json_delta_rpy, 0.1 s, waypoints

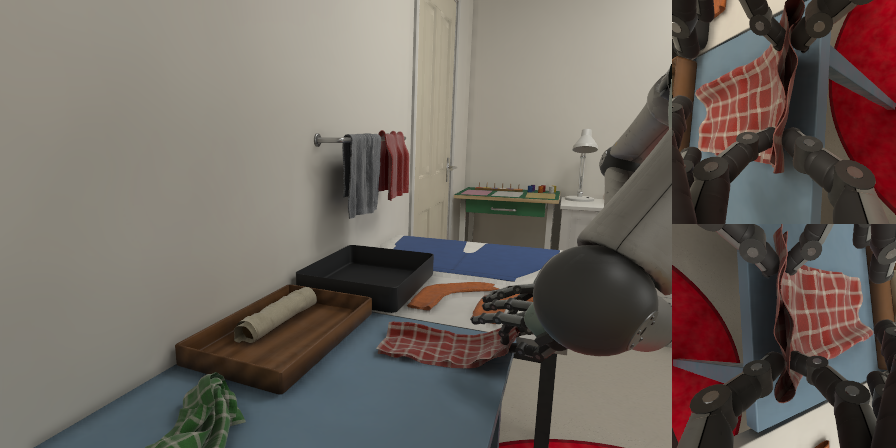R 349 -115 55, 61 46 -65, 73 0 69, 0, tips 0 -8 146, 23 77 145, 0 9 148, -23 78 145. L 350 -24 55, 61 -45 -65, -73 0 -68, 0, tips 0 7 146, 23 -78 145, 0 -11 148, -23 -78 145. Camera 283 869 448, 43 -88 -19, -90 -44 0

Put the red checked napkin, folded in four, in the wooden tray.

{"right": {"position": {"x": 10.2, "y": 0.7, "z": 19.1}, "rotation": {"roll": 0.2, "pitch": -1.1, "yaw": 0.0}, "thumb": {"thumb_x": 0.0, "thumb_y": 13.0, "thumb_z": -5.8}, "index": {"index_x": 0.0, "index_y": -0.1, "index_z": 0.1}, "middle": {"middle_x": 0.0, "middle_y": -22.5, "middle_z": -10.8}, "ring": {"ring_x": 0.0, "ring_y": 0.3, "ring_z": 0.3}}, "left": {"position": {"x": 9.6, "y": -0.2, "z": 19.2}, "rotation": {"roll": -0.1, "pitch": -0.9, "yaw": -0.1}, "thumb": {"thumb_x": 0.0, "thumb_y": -12.8, "thumb_z": -5.9}, "index": {"index_x": 0.0, "index_y": -0.6, "index_z": 0.0}, "middle": {"middle_x": 0.0, "middle_y": 19.9, "middle_z": -8.9}, "ring": {"ring_x": 0.0, "ring_y": -0.1, "ring_z": -0.1}}}
